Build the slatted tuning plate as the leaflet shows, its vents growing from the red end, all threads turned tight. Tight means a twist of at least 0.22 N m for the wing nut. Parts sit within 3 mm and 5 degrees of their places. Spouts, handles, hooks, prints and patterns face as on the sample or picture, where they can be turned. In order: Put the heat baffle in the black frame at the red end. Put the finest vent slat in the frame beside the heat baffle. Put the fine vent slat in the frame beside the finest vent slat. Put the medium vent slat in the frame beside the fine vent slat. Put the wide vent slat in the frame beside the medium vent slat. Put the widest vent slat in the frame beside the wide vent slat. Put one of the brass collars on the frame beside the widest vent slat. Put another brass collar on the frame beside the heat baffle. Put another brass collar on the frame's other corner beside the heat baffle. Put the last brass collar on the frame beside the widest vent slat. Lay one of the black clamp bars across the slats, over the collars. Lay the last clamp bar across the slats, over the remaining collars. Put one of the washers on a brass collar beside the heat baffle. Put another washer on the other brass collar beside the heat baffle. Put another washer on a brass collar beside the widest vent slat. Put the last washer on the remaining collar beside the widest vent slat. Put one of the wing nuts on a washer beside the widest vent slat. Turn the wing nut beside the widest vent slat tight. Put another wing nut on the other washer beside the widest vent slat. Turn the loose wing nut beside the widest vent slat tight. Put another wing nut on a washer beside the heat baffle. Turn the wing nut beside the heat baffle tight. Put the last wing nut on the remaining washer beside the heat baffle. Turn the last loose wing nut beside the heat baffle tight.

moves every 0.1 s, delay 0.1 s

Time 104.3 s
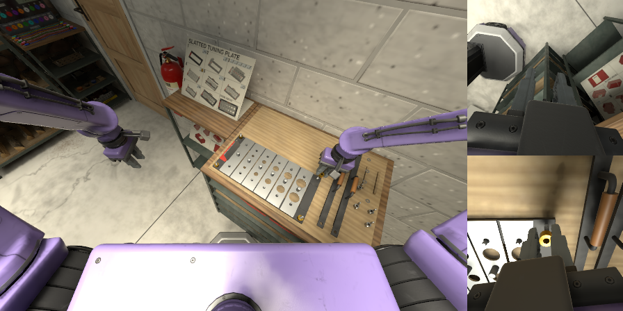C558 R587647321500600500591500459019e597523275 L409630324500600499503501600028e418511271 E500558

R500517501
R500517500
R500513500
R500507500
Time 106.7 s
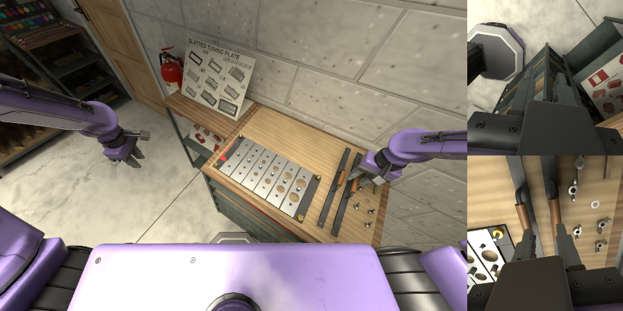C558 R613637309499600500583501444032e601517258 L409630324500600499503501600028e418511271 E500558

R508500497
hold
hold
hold
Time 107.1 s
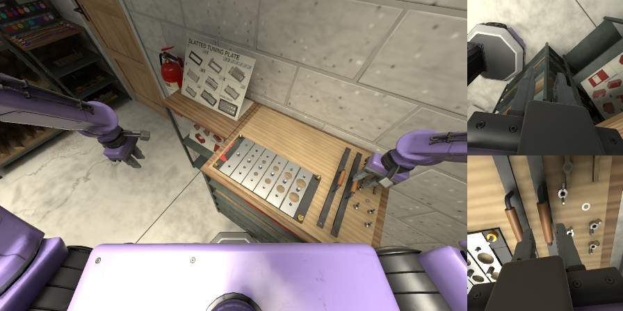C558 R614638309499600500582501443032e601517258 L409630324500600499503501600028e418511271 E500558

hold
hold
R500507499500500499500e496501510
R500515499e495503518
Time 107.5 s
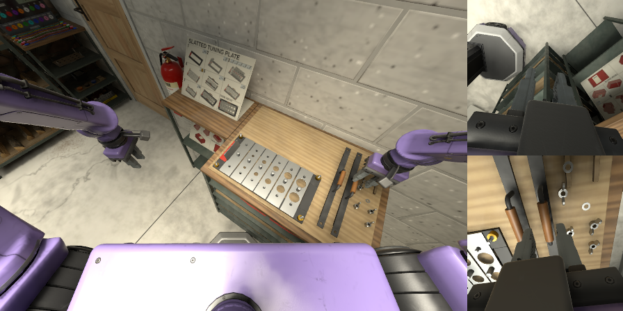C558 R615638309499600500582501443032e600517259 L409630324500600499503501600028e418511272 E500558

R500523499
R500525500
R501522500
R501516500
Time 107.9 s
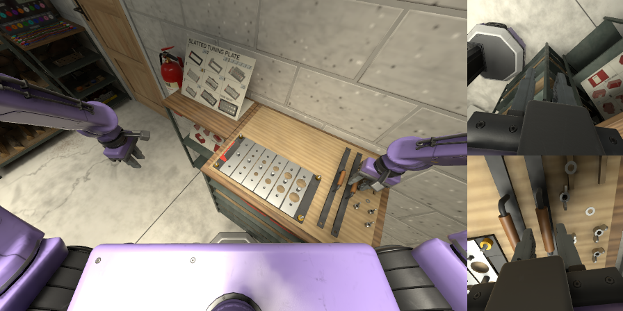C558 R615646308500600500582500443032e601520266 L409630324500600499503501600028e418511271 E500558

R500508500
hold
R499500500
R500500500500500499468
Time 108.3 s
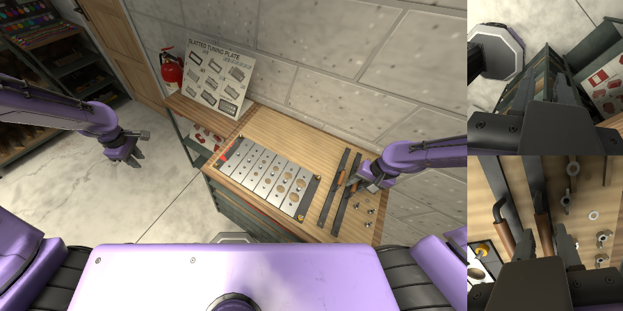C558 R614648308500600500582500443032e601521268 L409630324500600499503501600028e418511271 E500558

hold
hold
hold
R500498500
R500491500
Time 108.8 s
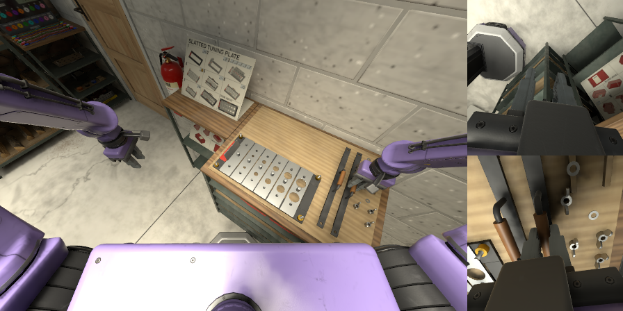C558 R615648308501600500582500443016e601521268 L409630324500600499503501600028e418511271 E500558

R500481500
R496465501500498500500
R490454500500496500500e474474479
R477449501500490500500e460470483
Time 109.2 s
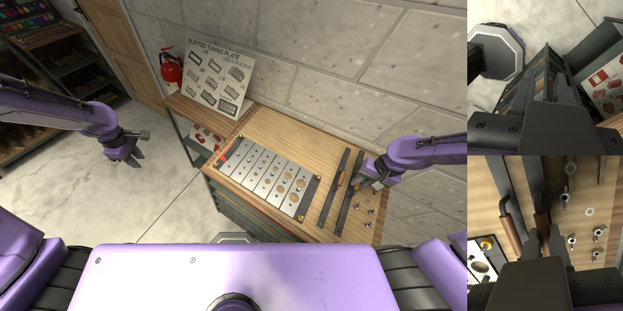C558 R613639308500600499583500445016e596516262 L408630324500600499503501600028e418511271 E500558

R464455502500484500500e452471489
R453469504501479500500e456479493
R450483504501477499500e463486498
R449493503500476500500e469492502
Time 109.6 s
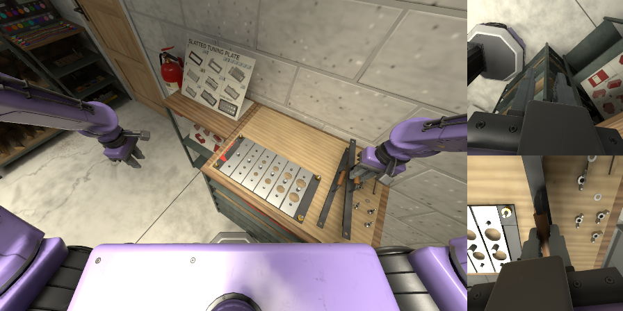C558 R600628309500600500593500464016e582507259 L409630324500600499503501600028e418511271 E500558

R450497502500476500500e474494503
R449498501500476500500e476496502
R449498501500477500500e477496502
R448498501500476500500e477497502
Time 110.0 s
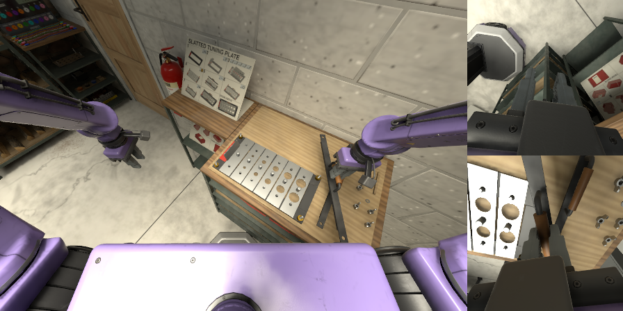C558 R582627310501600500600499493016e572505260 L408630324500600499503501600028e418511271 E500558

R448498500500476500500e478498502
R448498500500476500500e481498501
R449498499500477500500e484499501
R449498499500477501500e487500501
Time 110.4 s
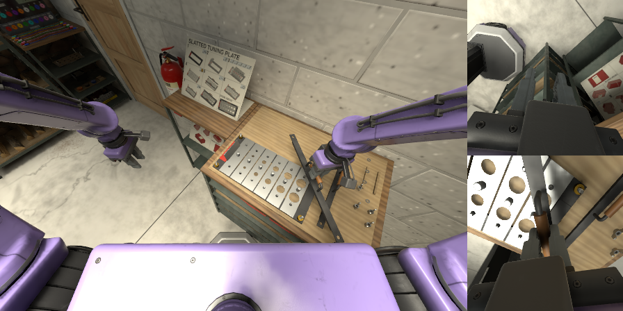C558 R564628310501600500598499522016e565505261 L409631324500600499503501600028e418511271 E500558

R449498498500476501500e487501502
R448497497500476501500e488502502
R448497497500476500500e487502504
R448497497501477500500
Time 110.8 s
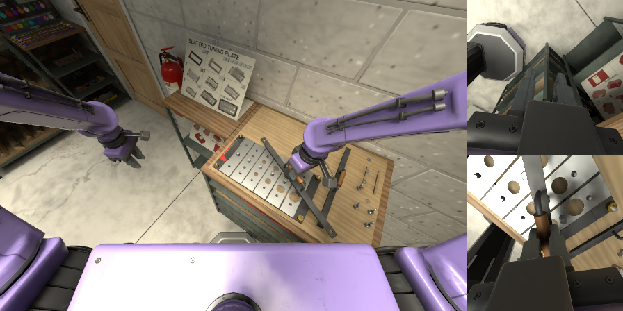C558 R546627309501600500587499549016e560505262 L409630324500600499503501600028e418511271 E500558

R448498497501477501500
R449500496500476501500
R450504496500477501500
R456511496500479500500
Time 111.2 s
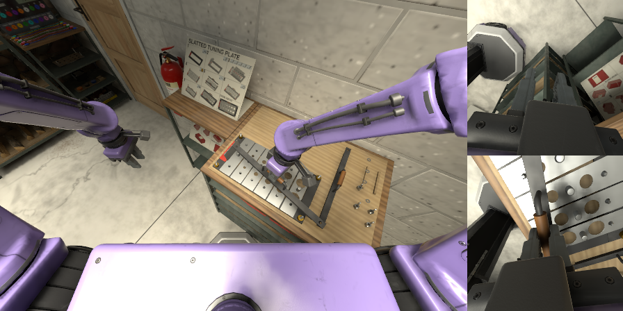C558 R531628309501600500572499570016e557505264 L409630324500600499503501600028e418511271 E500558

R463519496500484501500
R476522497500489501500
R488519499
R497511499
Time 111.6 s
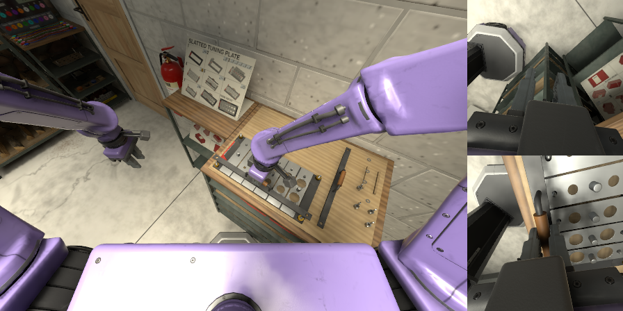C558 R519635307500600500558500582016e549509271 L409630324500600499503501600028e419511271 E500558

R500504499
hold
hold
hold
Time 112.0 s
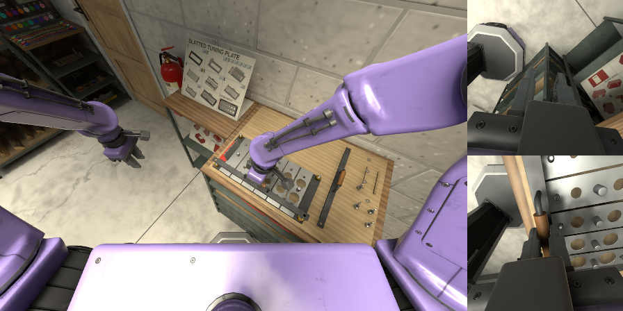C558 R519637307500600500557500582016e547510274 L409630324500600499503501600028e418511271 E500558

hold
hold
R500501499
R500505498
R501507498
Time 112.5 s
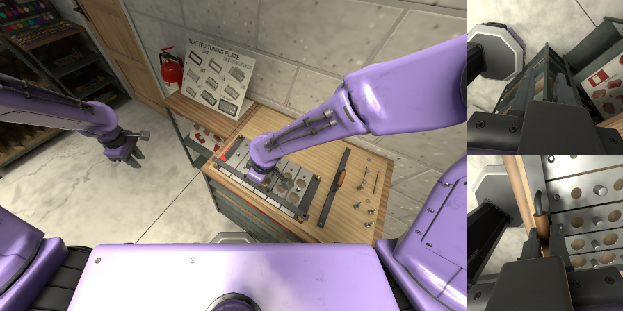C558 R518638307500600500557500582016e546511274 L409630324500600499503501600028e418511271 E500558

R501507499
R500506499
R500506499
R500507499
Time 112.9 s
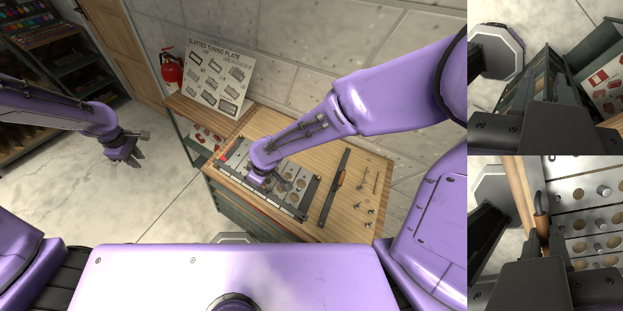C558 R519641307500600500557500582016e545512276 L409630324500600499503501600028e418511271 E500558

R500509499500500499500
R500508500
R500507500
R500503500
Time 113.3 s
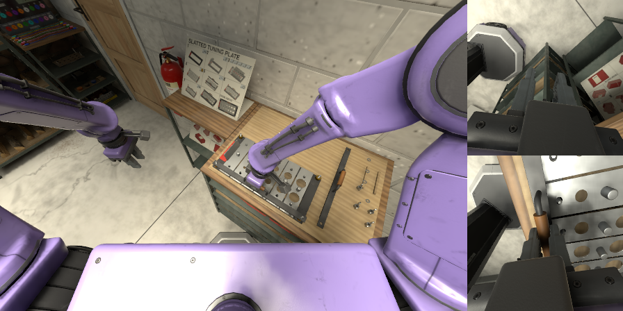C558 R519645307500600500557500582016e542514278 L409630324500600499503501600028e418511271 E500558

hold
hold
hold
hold
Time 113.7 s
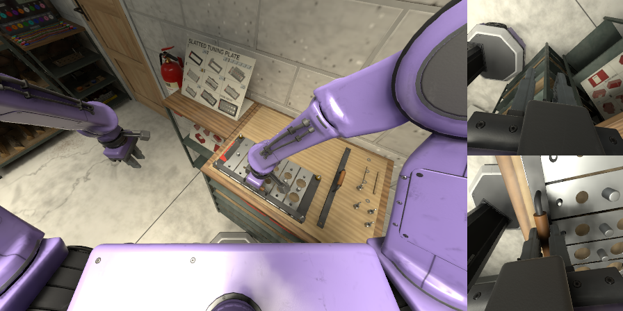C558 R519645307500600500557500582016e542515279 L409630324500600499503501600028e418511271 E500558

R500498500
hold
hold
hold
R500500500500500500514
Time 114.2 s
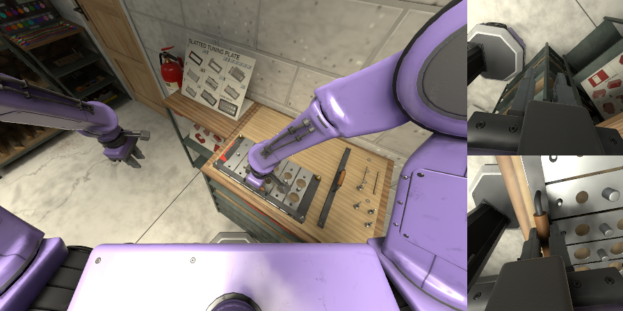C558 R519645307500600500557500582016e542515279 L409630324500600499503501600028e418511271 E500558

hold
R500501499
hold
hold
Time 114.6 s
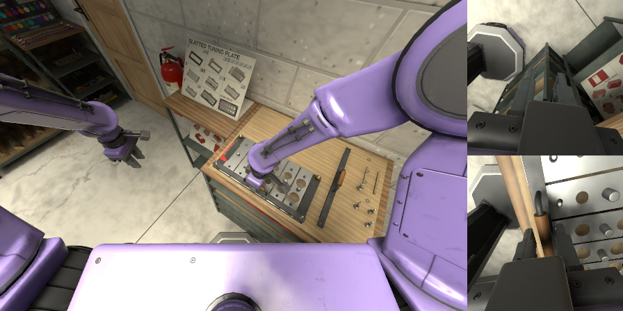C558 R519645307500600500557500582030e542515279 L409630324500600499503501600028e418511271 E500558

R501494500
R502485500500501500500
R510476501500505500503
R521472501500511500500
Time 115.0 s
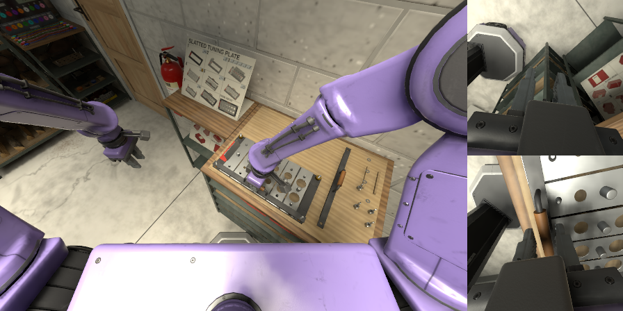C558 R520641307500600500558500581030e545512276 L409630324500600499503501600028e418511271 E500558

R533477502500517500500
R541485503500521500500
R545493504499523500500
R545497505499524500500
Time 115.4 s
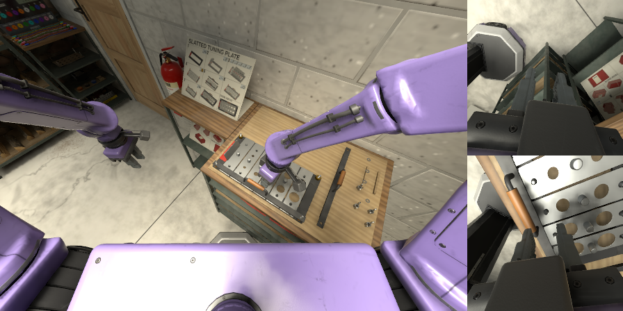C558 R530635308500600501573500568033e551508271 L409630324500600499503501600028e418511272 E500558

R545499504499524500500
R545500504500524499500
R546500504500524499500
R545500504500524499500
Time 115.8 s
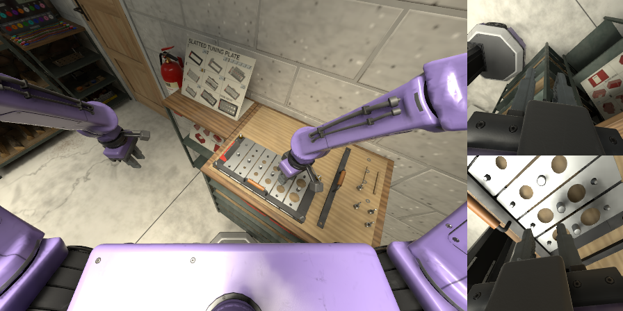C558 R548635310500600500591501540033e560507269 L409630324500600499503501600028e418511271 E500558

R545500504500523499500
R545500504500523499500
R546500505500524499500
R546500505500524500500
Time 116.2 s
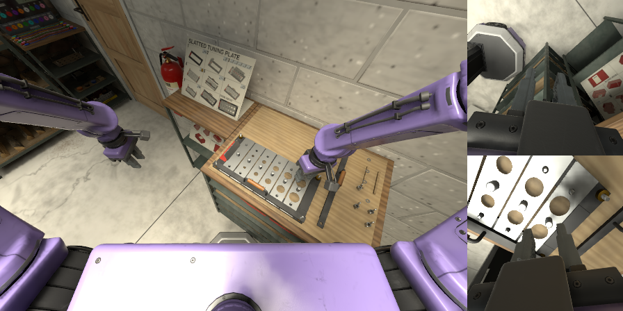C558 R562635311500600500599501516033e564507269 L409630324500600499503501600028e418511271 E500558

R545500504500524500500
R545500504500523499500
R545500504500524499500
R545500505500523499500
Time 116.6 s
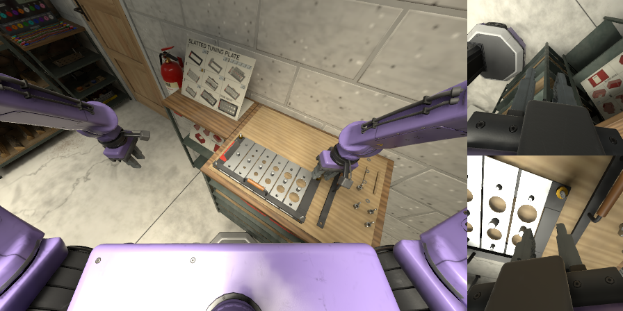C558 R580635313499600500599501483033e571508270 L409630324500600499503501600028e418511271 E500558

R545500504500524499500
R545500504500523499500
R542501504500522499500
R537502504500519500500
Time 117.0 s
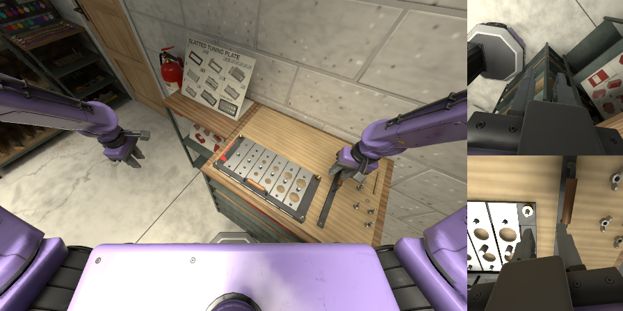C558 R594635314499600500591500459033e574510271 L409630324500600499503501600028e418511271 E500558

R528505503500515500500
R518509501500510500500
R509508500
R504505500
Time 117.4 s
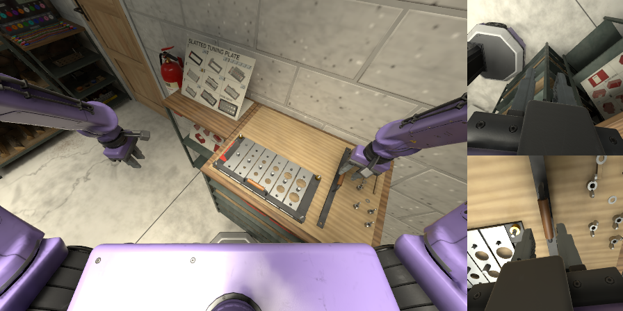C558 R604637315499600500583501444033e579513274 L409630324500600499503501600028e418511271 E500558

R501501500
hold
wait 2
R499507501501500499500
R499515502
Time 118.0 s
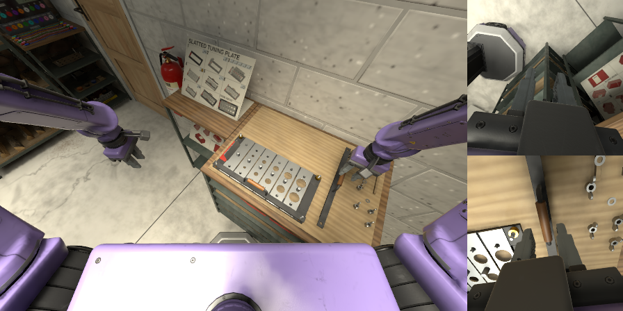C558 R605638315499600500582500443033e580513275 L409630324500600499503501600028e418511271 E500558

R499523501
R500525501
R500522500
R500516500
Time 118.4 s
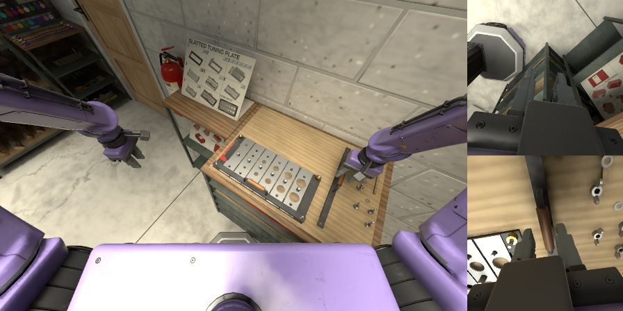C558 R604645316500600500582500443033e583518280 L409630324500600499503501600028e418511271 E500558

R500508500
hold
hold
R500500500500500500467
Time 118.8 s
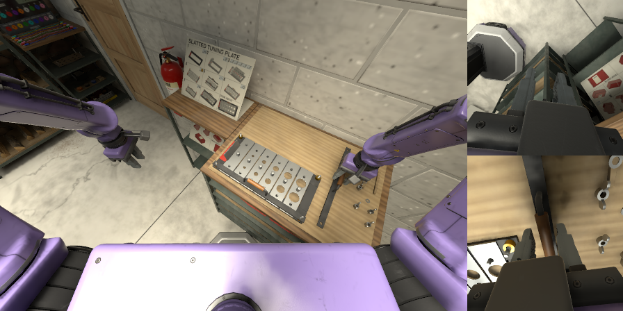C558 R604648316500600501582500443033e583519282 L409630324500600499503501600028e418511271 E500558

R500500500
hold
hold
R500499500
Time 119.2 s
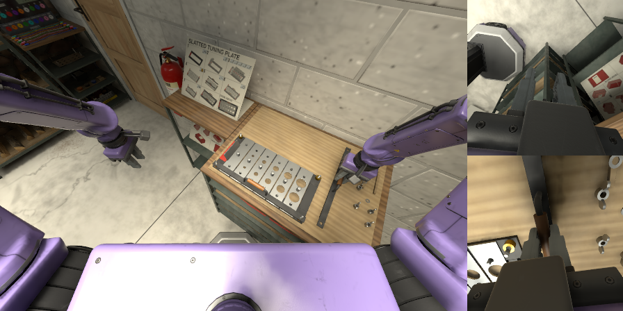C558 R604648316500600501582500443016e583519282 L409630324500600499503501600028e418511271 E500558

R499492500
R498483501500499500500
R493472504500495500500
R487467507500490499500
R479468510500485499500
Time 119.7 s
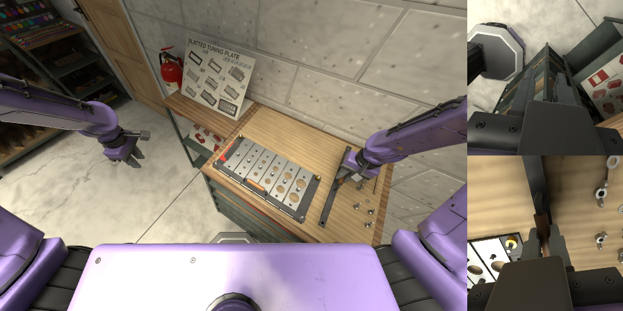C558 R603643316500600500584500446016e579515277 L408630324500600499503501600028e418511271 E500558

R474476513500481499500
R472485515501479500500
R472492516501478500500
R472495516500478501500
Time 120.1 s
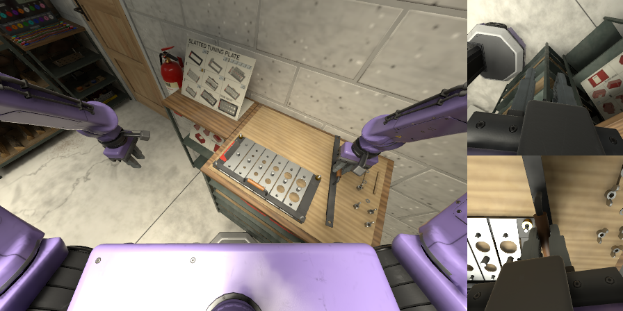C558 R594636321501600500594500467016e575512275 L409630324500600499503501600028e418511271 E500558

R471496516500478500500
R470496515500479500500
R471497515501479500500
R471497515500479500500
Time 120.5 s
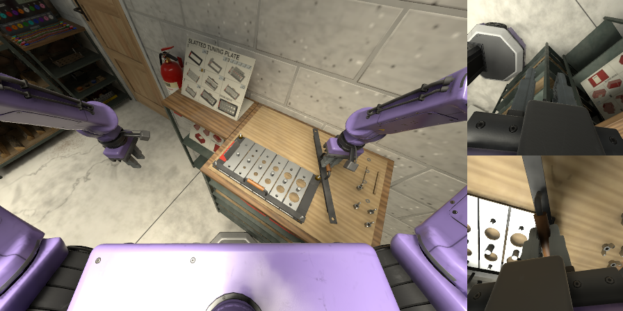C558 R584635327500600500600500494016e573513277 L409630324500600499503501600028e418511271 E500558

R472497515500478500500
R471497515500478500500
R471496515501478500500
R471497515500479500500
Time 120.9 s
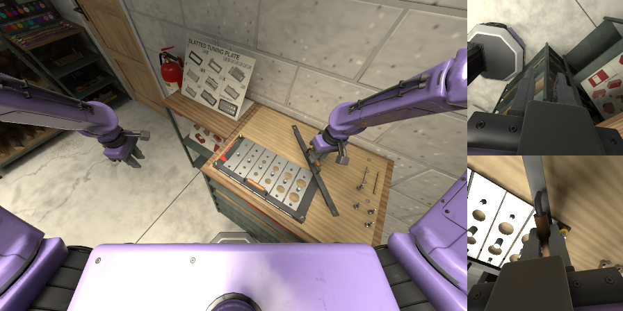C558 R575635331500600500598500518016e571514279 L409630324500600499503501600028e418511271 E500558

R471496515500479500500
R471497515500479500500
R471497515501478501500
R472497515501478501500
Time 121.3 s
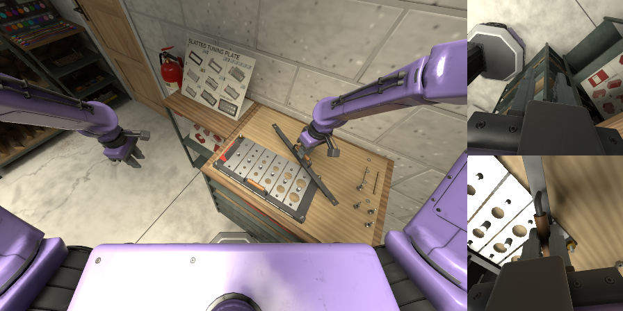C558 R564635337500600500588500547016e569516283 L409630324500600499503501600028e418511271 E500558

R472497515500479501500
R472496515500479500500
R472497515500480500500
R475498513501481500500
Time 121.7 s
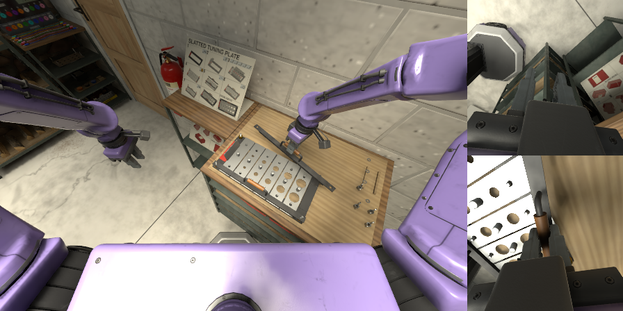C558 R554635343500600500572500569016e568519287 L409630324500600499503501600028e418511271 E500558

R479501511501484500500
R485504507501489500500
R490506504500493500500
R495504502
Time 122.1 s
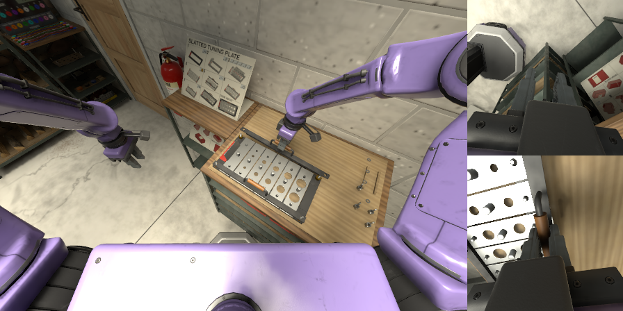C558 R547636347500600500558500581016e566522291 L409630324500600499503501600028e418511271 E500558

hold
hold
hold
hold
R500498499
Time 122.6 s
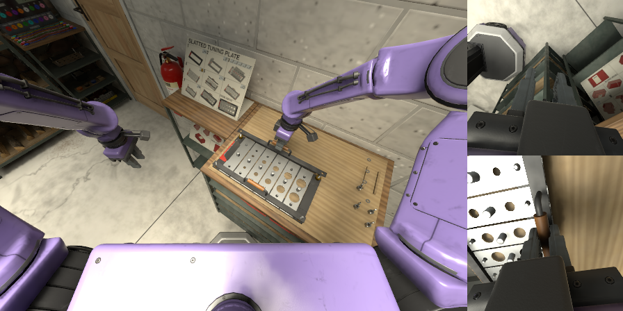C558 R546637347500600500557500582016e566523291 L409630324500600499503501600028e418511271 E500558

R501500499
R501503498499500501500
R501505497498500501500
R500505498
R500505499
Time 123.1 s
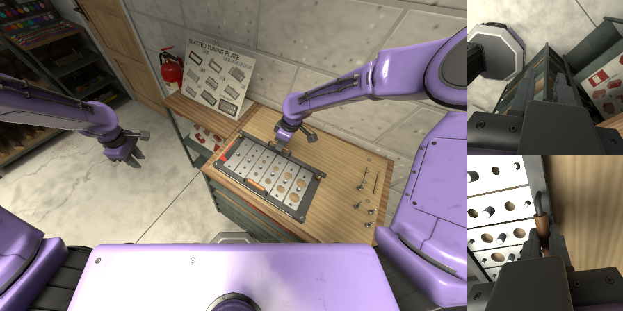C558 R546639347499600498557502582016e567524293 L409630324500600499503501600028e418511271 E500558

R500505500
R500507499
R500508499
R500508499
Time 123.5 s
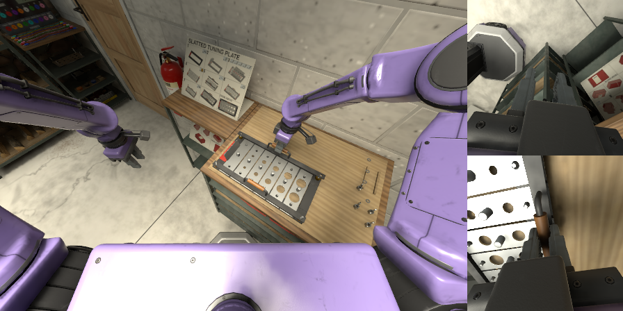C558 R546642347499600498557502582016e566526294 L409630324500600499503501600028e418511271 E500558

R500507499
R500505499
hold
hold
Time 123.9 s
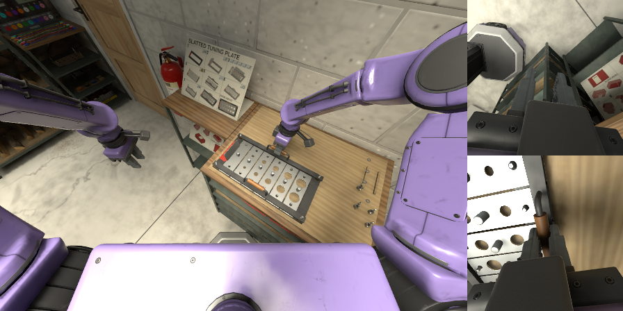C558 R546645347499600498557502582016e566527295 L409630324500600499503501600028e418511271 E500558

R500501499500500500514
hold
R500500499
hold
